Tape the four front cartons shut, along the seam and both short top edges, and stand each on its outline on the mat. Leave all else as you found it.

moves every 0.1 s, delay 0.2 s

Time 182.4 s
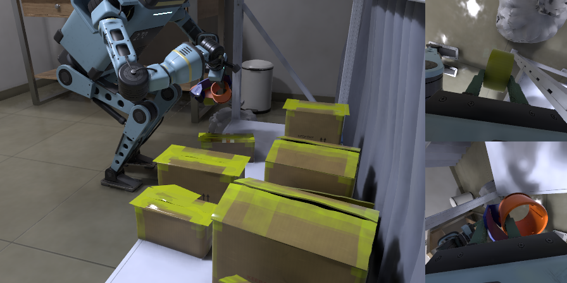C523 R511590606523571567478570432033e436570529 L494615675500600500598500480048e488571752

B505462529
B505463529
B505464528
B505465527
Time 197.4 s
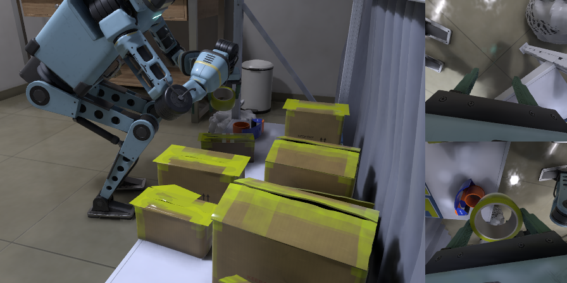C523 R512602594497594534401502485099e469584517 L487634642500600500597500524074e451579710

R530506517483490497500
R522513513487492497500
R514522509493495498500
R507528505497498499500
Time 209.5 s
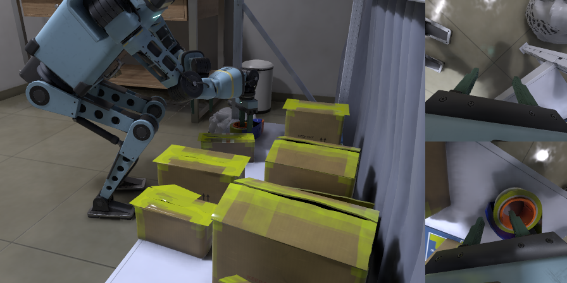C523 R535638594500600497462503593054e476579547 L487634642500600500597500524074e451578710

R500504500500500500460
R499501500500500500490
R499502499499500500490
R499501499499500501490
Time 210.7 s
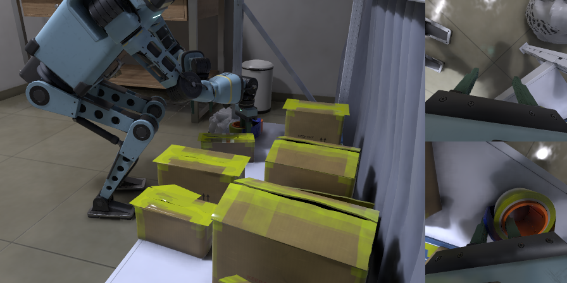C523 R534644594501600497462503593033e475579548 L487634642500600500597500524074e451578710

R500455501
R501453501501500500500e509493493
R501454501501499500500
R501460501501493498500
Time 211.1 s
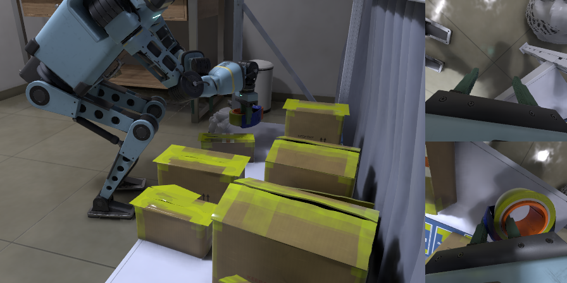C523 R534627594501600496462504592033e477579545 L487634642500600500597500524074e451578710

R502466501501487495500
R504470502502479491500
R504473503503472489500
R504480503502472489500
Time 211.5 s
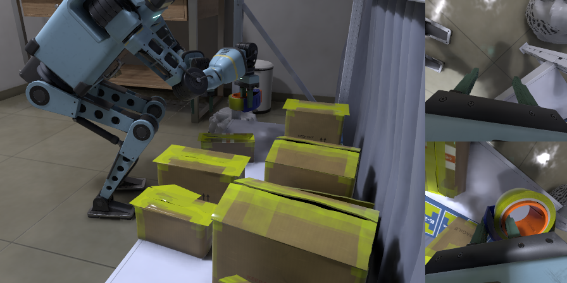C523 R535610595507600498449506586033e480576542 L487634642500600500597500524074e451578710

R503487503502475491500
R502490503502477491500
R503489503503477491500
R503488504503471489500
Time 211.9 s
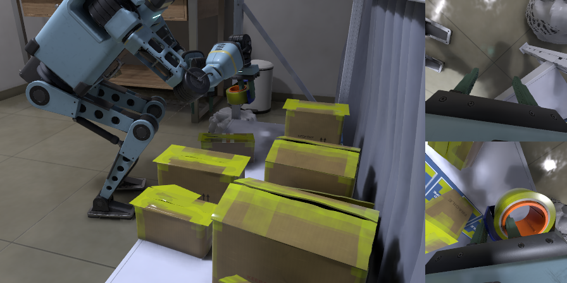C523 R536602596522597507420514558033e482575535 L487634642500600500597500524074e451578710

R503486505503464486500
R502484505504461484500
R502483505504460484500
R502484506504460485500
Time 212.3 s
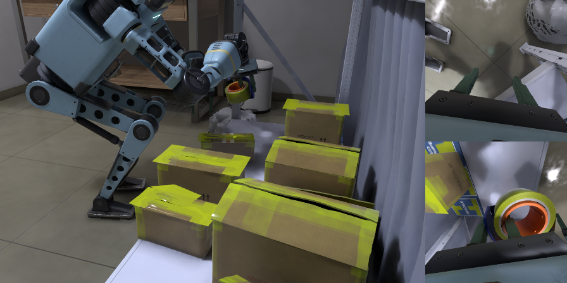C523 R538597598533591524406530516033e483573525 L487634642500600500597500524074e451578710

R501484506504460485500
R500484505503461484500
R499484504503461484500
R499484504503460485500
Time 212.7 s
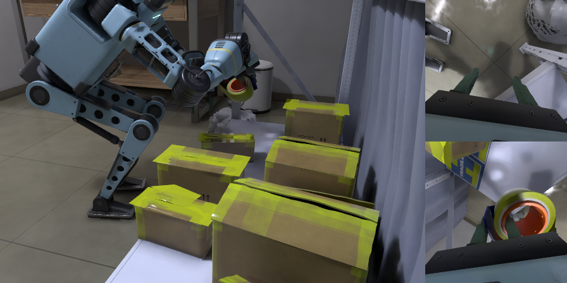C523 R538590600531582549423551463033e483570513 L487634642500600500597500524074e451578710

R498485504504460485500
R497485504504460484500
R497485503503464485500
R498490502502478491500
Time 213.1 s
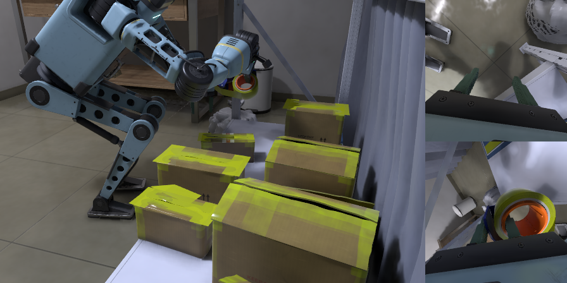C523 R537583603513573567471567432033e485564507 L487634642500600500597500524074e451578710

R499497501501492497500
R500500500
hold
hold
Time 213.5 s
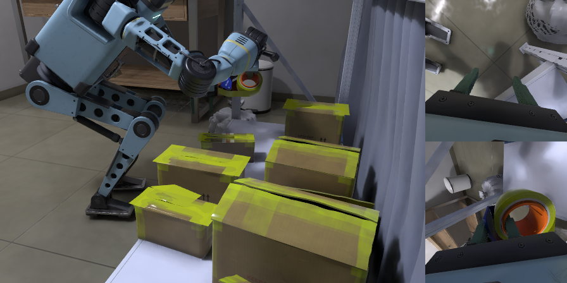C523 R536580603502570571498571430033e488561507 L487634642500600500597500524074e451578710

B500496497
B499490491
B498483485
B497477479
B496472475
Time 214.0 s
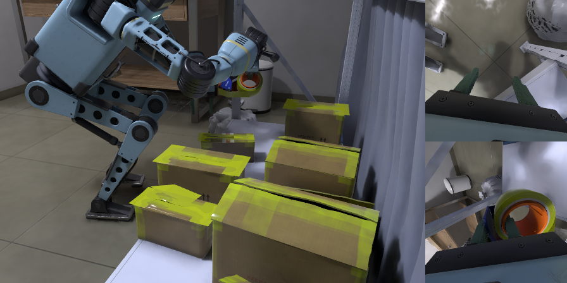C523 R536580600503571571497571429033e487561504 L487634639500600500597500523074e452578708

B496468472
B496467471
B495467471
B495469473
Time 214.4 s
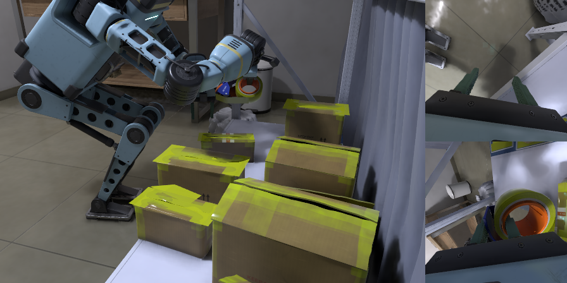C523 R534580578508571570492571430033e477561486 L488634621500600500599500516074e457578691

B496473476
B498478480
B498484485
B499491491
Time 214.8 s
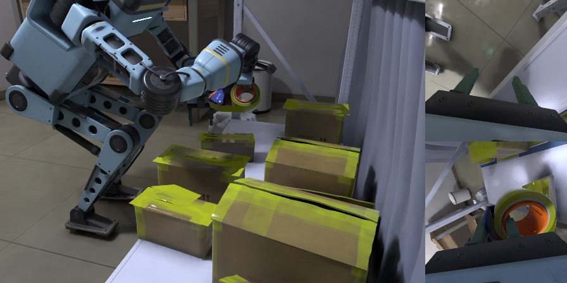C523 R529580552514570570486571431033e465561466 L487634599500600500600500508074e462578672

hold
hold
hold
hold
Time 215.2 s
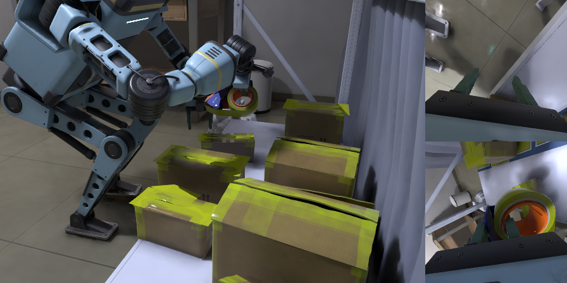C523 R527580543516570569484571431033e460561459 L486634591500600500600500505074e464578665

hold
L504477494495488506511
L509454487489476513500
L511445484487472515500
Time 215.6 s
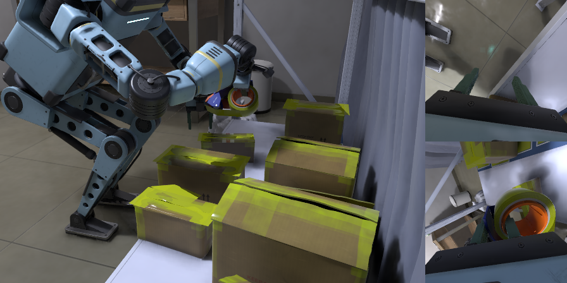C523 R527580543516570569484571431033e460561459 L486633591499600499600502507074e464578665

L510446483487472515500
L511449479488473515500
L513451474488473515500e515499488
L515453468488473514500e519497487
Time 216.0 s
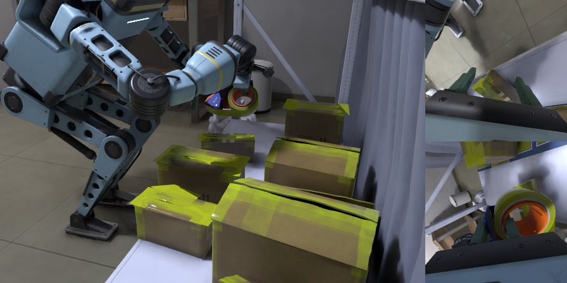C523 R527580543516570569484571431033e460561459 L491610584483596477586526544085e467578664

L515456464488474514500e516501480
L516459459488474514500e513507471
L517462456488474514500
L518463455488474514500
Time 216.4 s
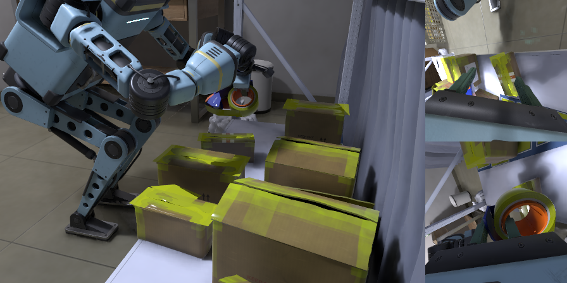C523 R527580543516570569484571431033e460561459 L497590570477585452555552566085e474578657

L517465458489476512500
L510478474493485507500
L503493492
hold
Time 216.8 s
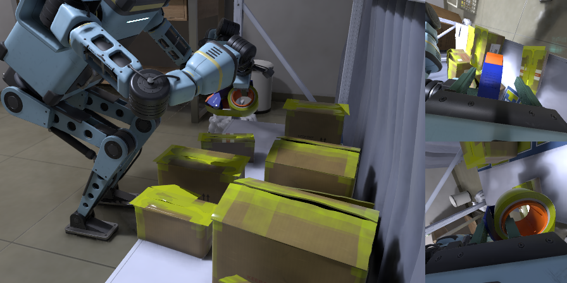C523 R527580543516570569484571431033e460561459 L504575551484572432518570569085e479581642

hold
hold
L500500500
L499506494
L496516485
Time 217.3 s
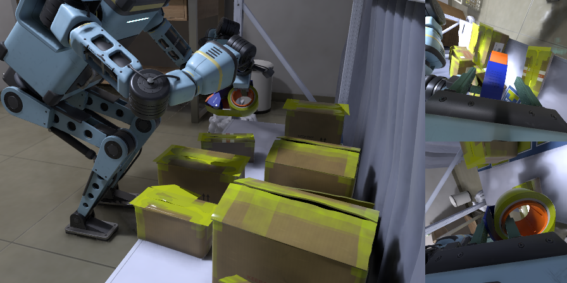C523 R527580543516570569484571431033e460561459 L505574551485571431516570569085e479581640

L494523479
L495524477
L495523478500500500500
L496521481
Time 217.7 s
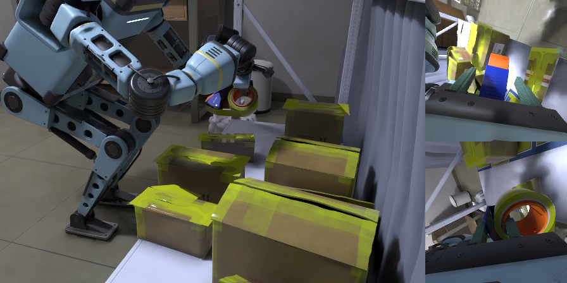C523 R527580543516571569484571431033e460561459 L503582544484571431516571569085e477584637

L496518483
L496515485
L498511489500500500460
L499505495500500500460
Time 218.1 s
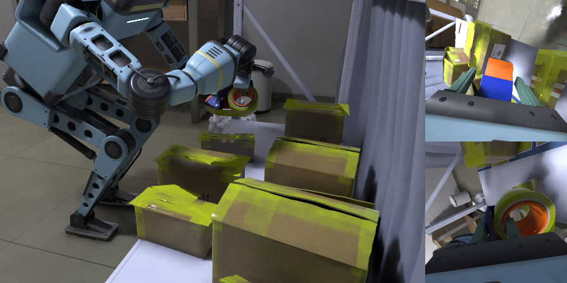C523 R527580543516570569484571431033e460561459 L501590535484571431516571569085e474586632

L499501499500500500460
L500500501500500500460
L500499500500500500490
L500499500500500500490
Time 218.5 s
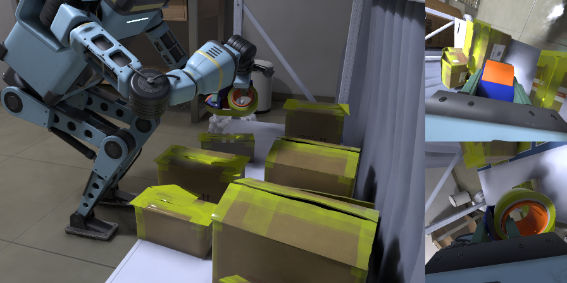C523 R527580543516571569484571431033e460560459 L501593533484571431516570569058e473587630

L500499500500500500490
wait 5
L500499500
hold
L500498500
hold
hold
hold
R500502501500500499523
hold
hold
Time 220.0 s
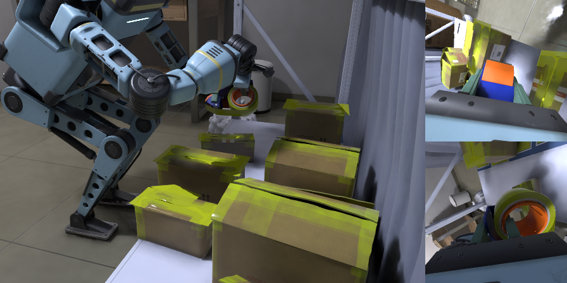C523 R527580543515571569484571431033e461560459 L501592533484571432516570569058e473587630

hold
hold
R500498498
R498488488
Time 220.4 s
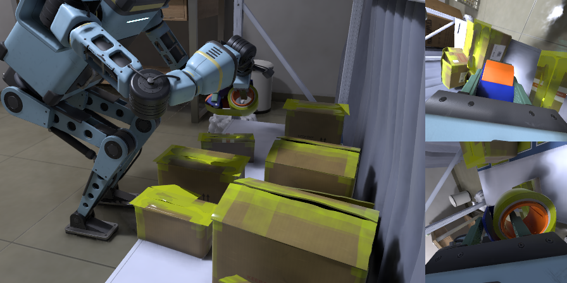C523 R527580544516571569484571431056e460561459 L501592533484571432516570569058e473587630

R495477478501500499500
R493472472
R494473474500500500500 L501499504
R496480481 L506496524
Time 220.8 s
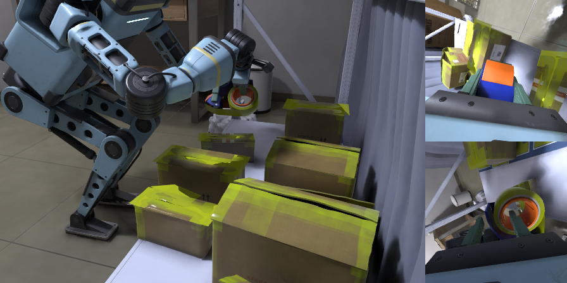C523 R525574537517570570485571432056e459559455 L501592533484571432516570569058e473587630

R497488489 L510493545
R498492492 L512491555
R497496493501502502500 L514491554500502498500
R492513495503513510500 L518497544503511492500
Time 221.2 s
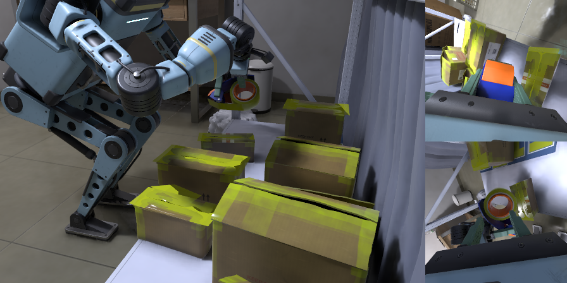C523 R523566529517570569485571431056e457555449 L504590547484571431516570569058e473586638

R485531497506525519500 L523504534507521486500
R482540499508530523500 L525507529509526483500
R482540500508530524519 L525508528509527483500
R483539504507530524500 L525509525508526483500
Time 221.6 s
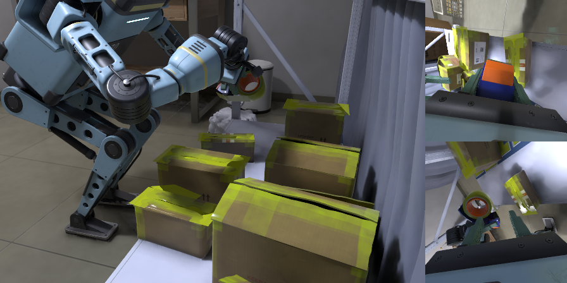C523 R519574527521570569455569444056e451559446 L512590565480578440540562567058e476579651

R485540509507530523500 L524510521508526483500
R487540516508530523500 L523513517508527482500
R488539521508529523500 L522515512508526482500
R490539526507529523500 L521517508508526482500
